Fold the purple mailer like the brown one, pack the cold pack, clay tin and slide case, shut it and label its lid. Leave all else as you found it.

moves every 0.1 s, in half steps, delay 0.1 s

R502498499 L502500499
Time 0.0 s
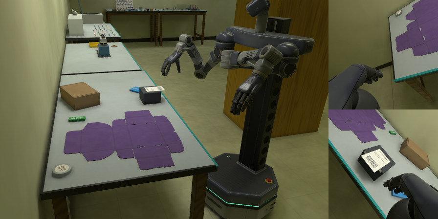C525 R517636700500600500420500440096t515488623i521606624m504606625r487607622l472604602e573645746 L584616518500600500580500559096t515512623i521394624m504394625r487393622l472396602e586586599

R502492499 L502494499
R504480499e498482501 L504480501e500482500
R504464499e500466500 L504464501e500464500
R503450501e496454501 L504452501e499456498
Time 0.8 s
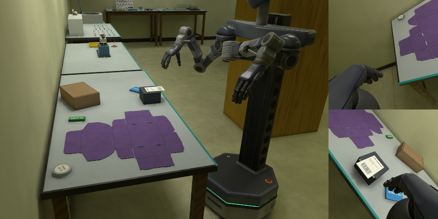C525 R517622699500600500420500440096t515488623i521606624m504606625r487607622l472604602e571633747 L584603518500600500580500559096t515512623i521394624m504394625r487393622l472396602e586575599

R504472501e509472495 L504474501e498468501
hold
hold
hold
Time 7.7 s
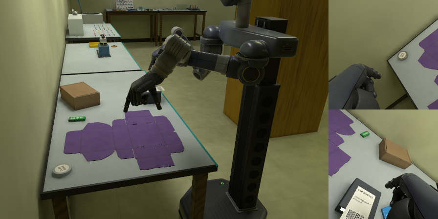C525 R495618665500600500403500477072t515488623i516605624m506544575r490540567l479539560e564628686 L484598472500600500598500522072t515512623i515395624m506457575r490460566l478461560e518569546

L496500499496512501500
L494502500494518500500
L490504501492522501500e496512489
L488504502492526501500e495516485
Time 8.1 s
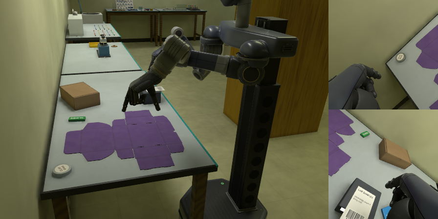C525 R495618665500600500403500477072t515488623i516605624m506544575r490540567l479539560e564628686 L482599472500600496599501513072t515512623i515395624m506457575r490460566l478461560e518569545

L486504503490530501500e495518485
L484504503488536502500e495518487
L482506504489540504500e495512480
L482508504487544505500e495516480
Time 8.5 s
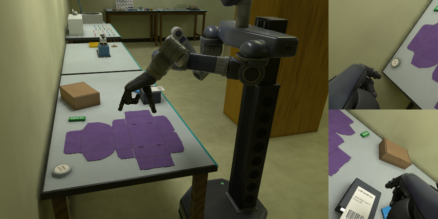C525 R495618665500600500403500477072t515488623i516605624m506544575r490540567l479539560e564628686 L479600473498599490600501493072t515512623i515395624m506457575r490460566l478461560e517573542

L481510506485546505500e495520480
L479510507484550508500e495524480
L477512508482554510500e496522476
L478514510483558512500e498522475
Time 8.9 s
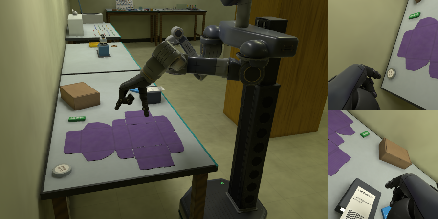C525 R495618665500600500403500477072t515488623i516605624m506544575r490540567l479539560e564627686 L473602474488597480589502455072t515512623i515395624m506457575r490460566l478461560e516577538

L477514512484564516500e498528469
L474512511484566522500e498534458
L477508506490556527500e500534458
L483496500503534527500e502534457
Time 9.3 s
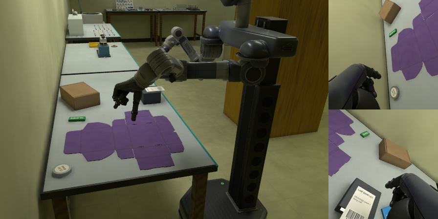C525 R495618665500600500403500477072t515488623i516605624m506544575r490540567l479539560e564627686 L466604477466591478559503419072t515512623i515395624m506457575r490460566l478461560e515583531

L489482491519510523500e505534452
L495468485531490517500e507530453
L502458482541478514500e509530452
L507450483548476511500e511528452
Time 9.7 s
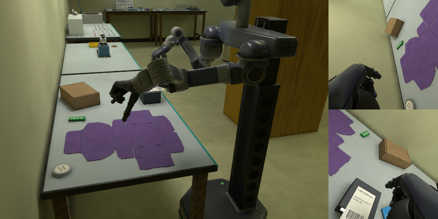C525 R495618665500600500403500477072t515488623i516605624m506544575r490540567l479539560e564627686 L462601476449586493548521415072t515512623i515395624m506457575r490460566l478461560e516590521

L512444481549478508500e514528449
L521436476543480508500e519532445
L529426469527480512500e525534437
L533420461503482516500e528528433
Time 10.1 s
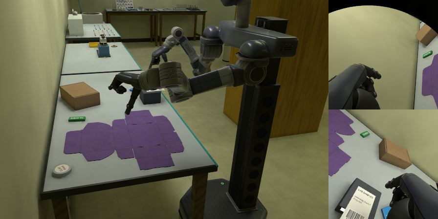C525 R495618665500600500403500477072t515488623i516605624m506544575r490540567l479539560e564628686 L464589473444582512558550436072t515512623i515395624m506457575r490460566l478461560e519596510

L534424463482486515500e530520435
L531430473468490513500e533514436
L525440487464494512500e538518438
L521452499465496510500e541518441
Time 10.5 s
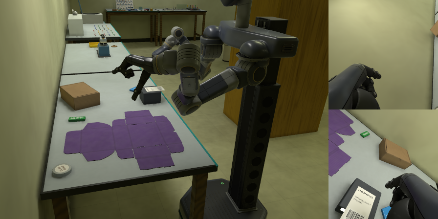C525 R495618665500600500403500477072t515488623i516605624m506544575r490540567l479539560e564627686 L471572465435576499560550437072t515512623i515395624m506457575r490460566l478461560e525601495

L518466509466500505500e542514443
L515478520467504503500e545514446
L514492529470508500500e549512447
L510506535475510496500e551510451
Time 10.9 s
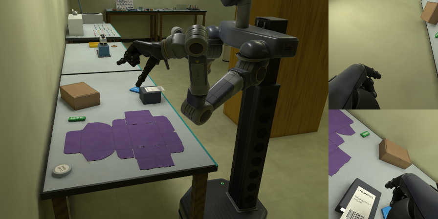C525 R495618665500600500403500477072t515488623i516605624m506544575r490540567l479539560e564628686 L474564466432570479558535426072t515512623i515395624m506457575r490460566l478461560e534604482

L509522539478512491500e550510455
L509536544481514488500e551508459
L511548543485516486500e555508462
L513558544488516483500e555506464
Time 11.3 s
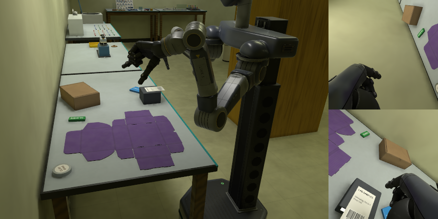C525 R495618665500600500403500477072t515488623i516605624m506544575r490540567l479539560e564628686 L476567473433569472554519418072t515512623i515395624m506457575r490460566l478461560e545606472

L517568545491516480500e555506469
L521574543495516479500e554506473
L525578542499516477500e553506475
L531580540502516476500e552504478
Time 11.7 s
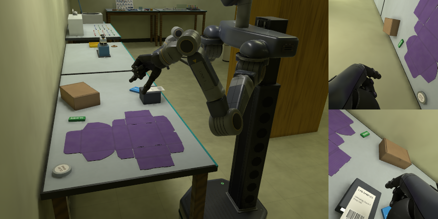C525 R495618665500600500403500477072t515488623i516605624m506544575r490540567l479539560e564627686 L479582483440575473545504411072t515512623i515395624m506457575r490460566l478461560e558608465

L537580540504514475500e552502480
L541580539506512475500e548504486
L545578538510512473500e545504489
L547572537512512475500e543502489
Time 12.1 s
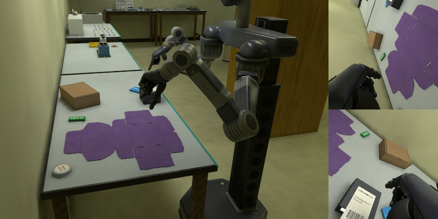C525 R495618665500600500403500477072t515488623i516605624m506544575r490540567l479539560e564627686 L486600492452585480535498407072t515512623i515395624m506457575r490460566l478461560e569608460

L548566534513510476500e542504492
L550560534513508476500e538500493
L549554532511506477500e534498495
L546550531512504479500e532500495
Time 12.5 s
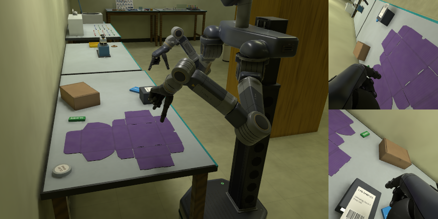C525 R495618665500600500403500477072t515488623i516605624m506544575r490540567l479539560e564627686 L498618501470595492527500404072t515512623i515395624m506457575r490460566l478461560e578609458

L544544529512504481500e528500497
L543536526512504481500e525500498
L539530522511504483500e523500499
L534524520510502486500e521500499
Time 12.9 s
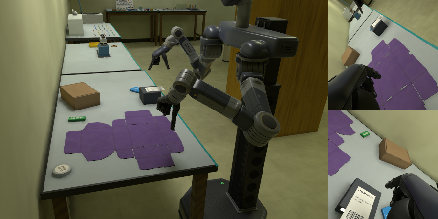C525 R495618665500600500403500477072t515488623i516605624m506544575r490540567l479539560e564627686 L509628508485599501524505403072t515512623i515395624m506457575r490460566l478461560e585609458

L530520519509502489500e516498499
L525516517508502491500e513500500
L521510512506500492500e511502501
L515506507504500494500e506500500
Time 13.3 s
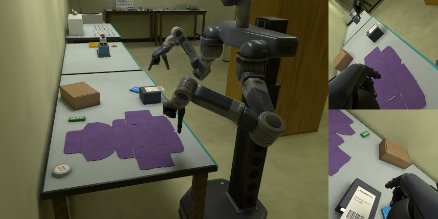C525 R495618665500600500403500477072t515488623i516605624m506544575r490540567l479539560e564628686 L516633512494600508523509403072t515512623i515395624m506457575r490460566l478461560e589609457

L510504505503500497500
hold
hold
hold
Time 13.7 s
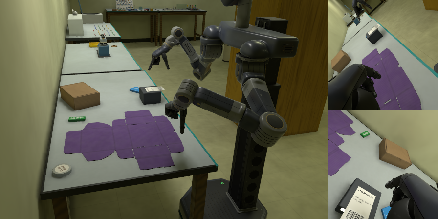C525 R495618665500600500403500477072t515488623i516605624m506544575r490540567l479539560e564628686 L518634513497599510524510403072t515512623i515395624m506457575r490460566l478461560e590609457

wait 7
R505520458499470503500t500507502i500493502 L504532499t500493502i500513502
R507542415499442504500t500512501i500489501 L504566499t500488501i500517498
R507550398499432504500t500511501i500489501 L502580499t500489501i500515496e517536519
R508548400497430503500t500510499i500488495 L502574499t500490499i500512487e515528518
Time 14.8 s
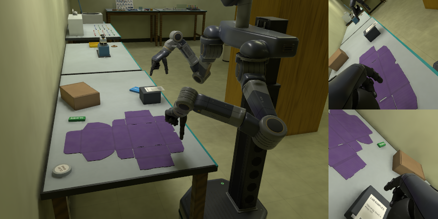C525 R495624653499600500413499451058t515497625i516596626m506544575r490540567l479539560e563632682 L518643513498599510524510403055t515503625i515410624m506457575r490460566l478461560e592613459

R507548403495430504500t500509495i500488488 L503548501t500491494i501511485e510518511
R507550403495432504500t500511488i501487483 L503520501t500489488i500504493
R507550403497432503500t500512484i500492487 L503508501t501488484i501503495
R507548403496432501500t500506490e467506484 L501506502t499495491
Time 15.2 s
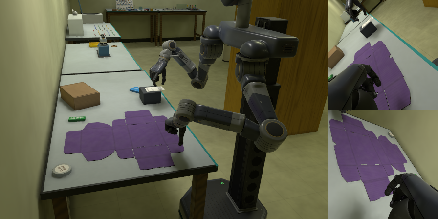C525 R496635631497600496449495414036t516510617i516579611m506544575r490540567l479539560e560638674 L518652513498599510524510403036t516490616i516421611m506457575r490460566l478461560e594618462

R507548403494432502500t501505493e458500489 L501506502t500495493
R505550403494432502500t500503498i500497499m500500499r500500499l500500499e447498487 L503506501t500497500i500502500m500500499r500500499l500500499
R505550403494430500500t500501498i500499500e435492484 L503508501t501499497i500500499
R505546410494436500500t499501500i500497500 L502508499t500499498
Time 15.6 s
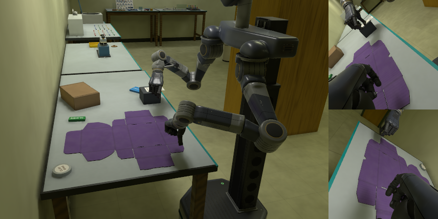C525 R497646609500600492500492400028t516517608i516576607m506544574r490540566l479539560e551639671 L518654514497599510524510403028t516483609i516423608m506457574r490460566l478461560e595618462

R504530444496462501500t500500499i500501500 L502508499t500500498
R502514482498488501500 L501506502m500500501r500500501l501500500
R503508501 L501506504
R503508503 L503506503
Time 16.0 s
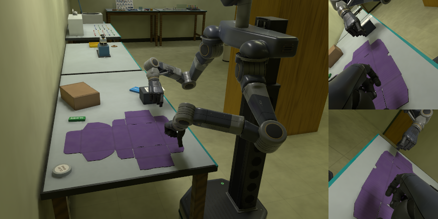C525 R497652599503599490524490403028t516517607i516576607m506544574r490540566l479539559e541638668 L518656513498599510524510403028t516483607i516423607m506457574r490460566l479461559e595619463

R501506502 L503508501
R500506500 L500508500
R500508500 L500508500
R503508501 L503508501
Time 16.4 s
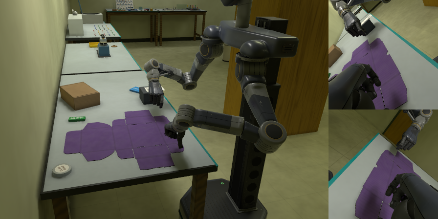C525 R497654599503599490524490403028t516517607i516577607m506544574r490540566l479539559e542638667 L518658514497599510524510403028t516483607i516423607m506457575r490460566l479461559e595620464

R503508501 L503508501
R502506499 L501506502
R502508499 L501506502
R502508499 L501508502
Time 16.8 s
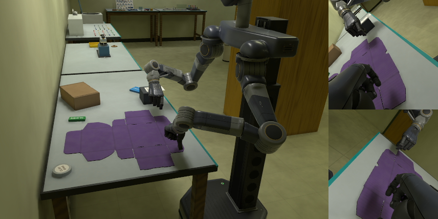C525 R497656599502599490523490403028t516517607i516577607m506544574r490540566l479539559e543639667 L518660514497599510524510403028t516483607i516423607m506457575r490460566l479461559e595621464

R503506501 L503508501
R503506501 L503506501
R500508500 L503506501
R500508500 L501508502
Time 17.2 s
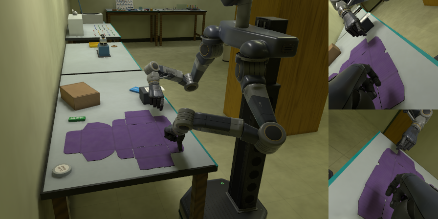C525 R497658599503599490523490403028t516517607i516577607m506544574r490540566l479539559e544640666 L518661514497599510524510403028t516483607i516423607m506457575r490460566l479461559e596622465

R502508499 L501508502
R503508501 L501508502
R503508501 L503508501
R502508499 L503506501
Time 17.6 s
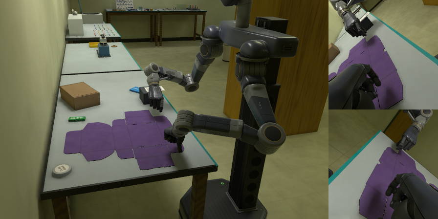C525 R497660599502599490523490403028t516517607i516577607m506544574r490540566l479539559e545641666 L518663514498599510524510403028t516483607i516423607m506457575r490460566l479461559e596622465

R502506499
R503506501
R503508501
R502508499
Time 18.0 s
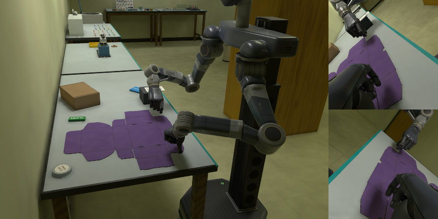C525 R497661599503599490523490403028t516517607i516577607m506544574r490540566l479539559e546641665 L518664514498599510524510403028t516483607i516423607m506457575r490460566l479461559e596623466

R502508499
R502508499
R501506502
R501506502
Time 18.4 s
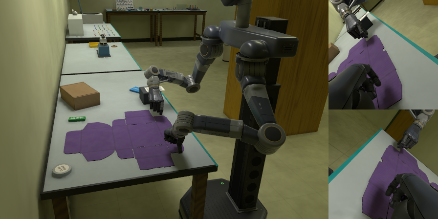C525 R497663598503599490523490403028t516517607i516577607m506544574r490540566l479539559e547642665 L518664514497599510524510403028t516483607i516423607m506457575r490460566l479461559e596623466

R502504499
hold
hold
hold
hold
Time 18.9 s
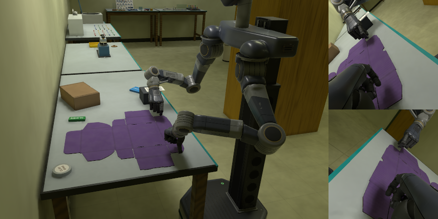C525 R497664598503599490523490403028t516517607i516577607m506544574r490540566l479539559e547642664 L518664514497599510524510403028t516483607i516423607m506457575r490460566l479461559e596623466

hold
R503498503
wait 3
R502502499 L501502502
R500506500 L501506504
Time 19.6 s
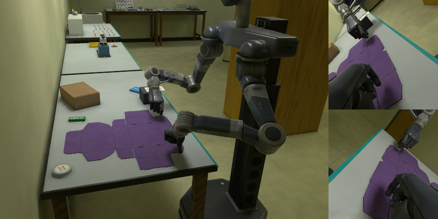C525 R497664598503599490523490403028t516517607i516577607m506544574r490540566l479539559e548642664 L518664514497599510524510403028t516483607i516423607m506457575r490460566l479461559e596623466

R501510502 L501510504
R501510502 L501510504
R501510502 L501510504
R503510501 L501510504
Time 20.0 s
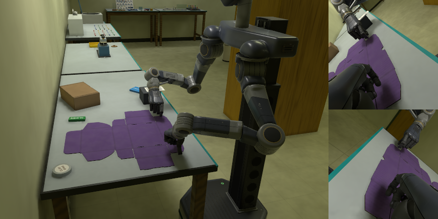C525 R497666598503599490523490403028t516517607i516577607m506544574r490540566l479539559e548643664 L518666515497599510524510403028t516483607i516423607m506457575r490460566l479461559e596624466

R503510501 L501510504
R500510500e499498504 L501510502
R500510500 L500510500
R503510501 L500510500
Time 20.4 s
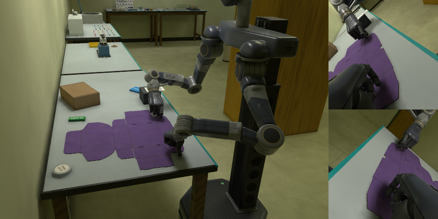C525 R497669598503599490523490403028t516517607i516577607m506544574r490540566l479539559e549643664 L518669515497599510524510403028t516483607i516423607m506457575r490460566l479461559e596625467

R503510501 L503510501
R502498499 L503500501
R500498500
hold
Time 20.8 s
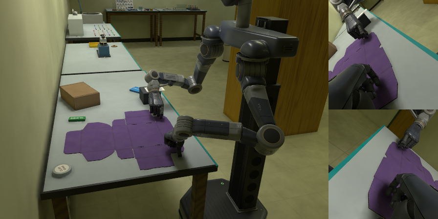C525 R497669598502599490523490403028t516517607i516577607m506544574r490540566l479539559e549643664 L518669515497599510524510403028t516483606i516423607m506457575r490460566l479461559e596625467

hold
hold
hold
R503500497498498501500 L499500504504500501500
R504502492496498499500 L498500507
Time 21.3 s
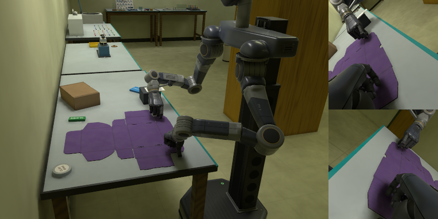C525 R497669599503599490523490403028t516517607i516577607m506544574r490540566l479539559e549643664 L518669515497599510524510403028t516483606i516423607m506457575r490460566l479461559e596625467

R505502484 L496502518504500501500
R507504477 L495502527
R506504481 L497502522
R506502487496498499500 L498502513504500501500t500499500
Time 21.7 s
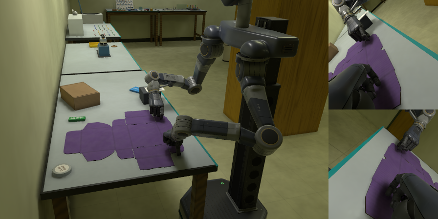C525 R497669596502599489524489404030t516515607i516577607m506544574r490540566l479539559e549643663 L517669518497599512524512404030t516485607i516423607m506457575r490460566l479461559e595626468

R506496492484498495500 L499496511516500503500
R505488496471500491500t499504499 L501488508530502507500t500497499
R504482499464500489500 L502482506536502511500t499496498
R504476499463498491500t499505497 L504476505536500511500t499495498
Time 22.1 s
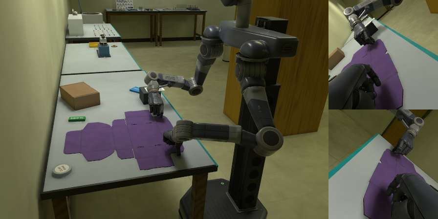C525 R497667595506597476523475406032t517513608i516577607m506544574r490540566l479539559e551645662 L516667519494597525523525406032t517487608i516423607m506457575r490460566l479461559e597629470

R506466494473498495500t499506497 L503466508528500507500t498494497e508510512
R508460487484498495500 L501458515518502504500t498493497
R509460478488498496500t498507497 L498458524514502504500
R512466473489498498500 L495464529511502502500t498494498
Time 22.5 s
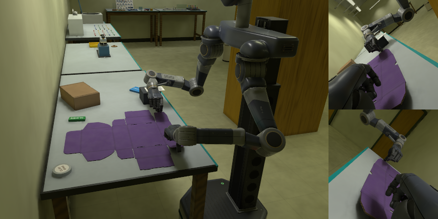C525 R498660595509591460522459411029t517516607i516577607m506544574r490540566l479539559e552645660 L516660519490591540522542412029t516484607i516423607m506457575r490460566l479461559e600631473

R512472466490498497500e495500498 L493470536509502501500
R512478462e492500496 L491478541t499498499
R512490456e493504492 L488488544
R513500453502500499500t500498500e494506489 L487500549498500501500t500502501
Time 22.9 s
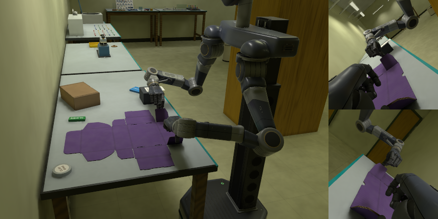C525 R500652588510589456522455414023t515522604i516577607m506544574r490540566l479539559e550645660 L515652526489589544522545414023t516478604i516423607m506457575r490460566l479461559e598631473

R516514448506500500500t500496502e494506487 L486514551496500499500t500504502
R513526447506500500500t501492503 L486526551495500498500t500508503
R512528449495500498500t502491503 L485524549504500499500t500509502
R515518457486500496500t501495501 L490516546514500504500t500505501e493520523
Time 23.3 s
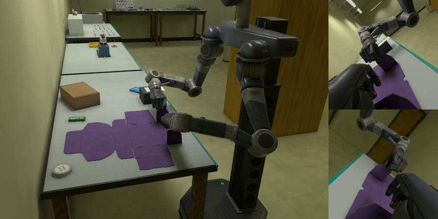C525 R502655578510591459522458412027t515518606i516577607m506544574r490540566l479539559e548646658 L512655536490591541522542412027t515482606i516423607m506457575r490460566l479461559e593632473

R514524466477500495500 L496524537523500507500
R511534475473500495500 L498534526526500508500
R506536487482500496500 L499538515516500505500t501501500
R503530497497500499500 L498530507
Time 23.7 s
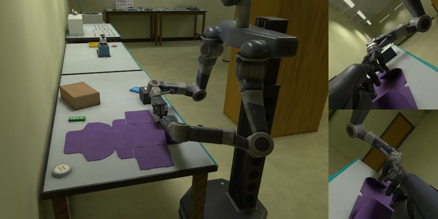C525 R504661570514582445520443420030t516515607i516577607m506544574r490540566l479539559e555650651 L511661543487582555520557420030t515485607i516423607m506457575r490460566l479461559e594639481

R498498507514500504500t501499500 L502496493486500496500t501500500
R495470516528500507500t501499500 L505470484470500493500
R492458526540500512500e443470549 L506460475461500490500e473444433
R493464536547500513500t500501499e432460553 L510462467456500488500t500499499e465430428
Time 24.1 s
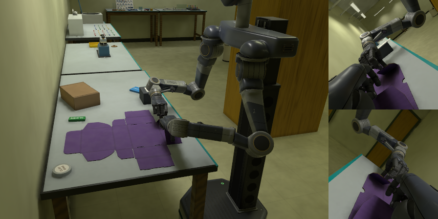C525 R503659573511590457522456413030t517515607i516577607m506544574r490540566l479539559e552649653 L511659541489590543522544413030t516485607i516423607m506457575r490460566l479461559e593637478

R494464538542500513500e431456545 L511464464456500490500
R489462536535500509500 L509464465463500491500
R469470527523500507500t500501500 L487470462477500493500
R446484516514500504500 L460482457488500496500
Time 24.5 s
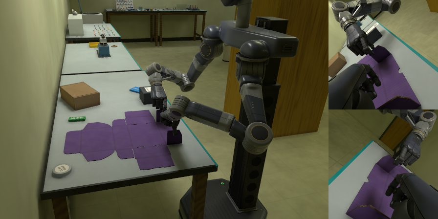C525 R500652582503599486525486404029t517517607i516577607m506544574r490540566l479539559e537639663 L512652532496599514524515404029t516483607i516423607m506457575r490460566l479461559e585622465

R419502511 L436502450495500498500
R400516509 L419518443498500501500e443482501
R393524507 L410524440e438482504
R393524507 L410524440e432482511
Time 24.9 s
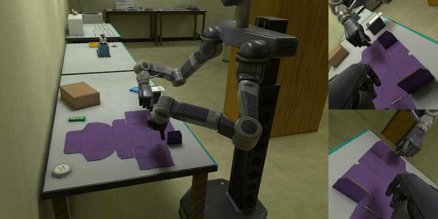C525 R481653585503599490525490404028t516517607i516577607m506544574r490540566l479539559e525631663 L497653520498599511524511404029t516483607i516423607m506457575r490460566l479461559e574616463

R393524509 L412524441e427482516
R395524509 L415526443e425480522
R412526503 L425528454e431484526
R430530499 L438530466e438488530
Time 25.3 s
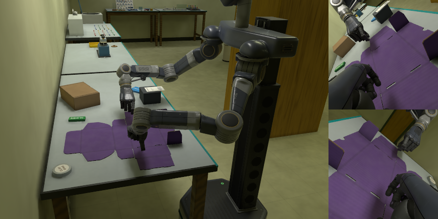C525 R458658586503599490525489404028t516517607i516577607m506544574r490540566l479539559e512623657 L477659508498599511524511404029t516483607i516423607m506457575r490460566l479461559e559612467

R442534497 L447532476e441490533
R448530497 L453530480e442488535
R470518498 L472520486
hold
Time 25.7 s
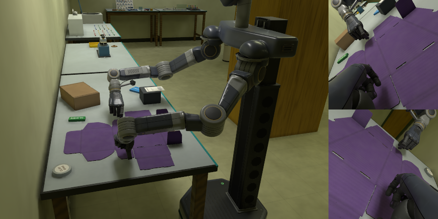C525 R445665585503599490525489404028t516517607i516577607m506544574r490540566l479539559e504616647 L465666503498599511524511404029t516483607i516423607m506457575r490460566l479461559e546609473

R503498501
hold
hold
hold
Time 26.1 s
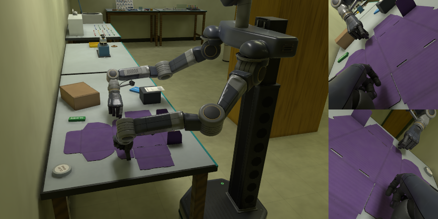C525 R445665585502599490525489404028t516517607i516577607m506544574r490540566l479539559e503616646 L465666502497599511524511404029t516483607i516423607m506457575r490460566l479461559e545609474

R504516499 L501514504502500499500
R506528494497500499500 L501526508503500501500
R509520482 L498520518503500501500
R509506476498500501500 L496506525
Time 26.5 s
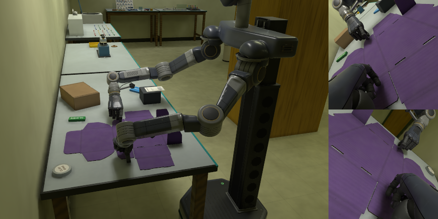C525 R445669584503599489524488404028t516517607i516577607m506544574r490540566l479539559e503617645 L465669503497599512524513404028t516483607i516423607m506457575r490460566l479461559e544611476

R509502482 L499504522
R506500487496500499500t499501499 L500502517504502501500t500499500
R506494492484500495500 L500496513516502503500t500497499
R505488496471500491500t499503498 L501488508530500507500
